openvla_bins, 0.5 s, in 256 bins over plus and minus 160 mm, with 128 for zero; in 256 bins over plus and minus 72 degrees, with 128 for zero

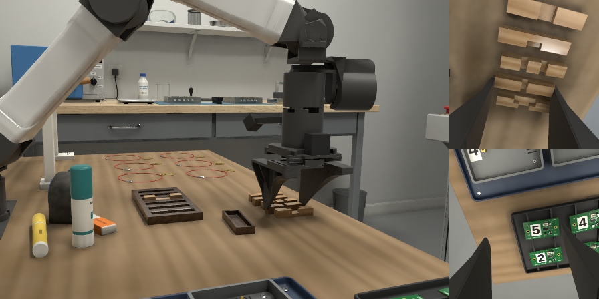R 184 61 142, -7 99 14, -35 -16 92, 75. L 93 78 654, -1 99 14, 94 -4 35, 59. Camera 993, 2 -99 -15

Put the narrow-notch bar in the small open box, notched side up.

128 128 128 128 128 128 255 117 103 114 128 100 125 166
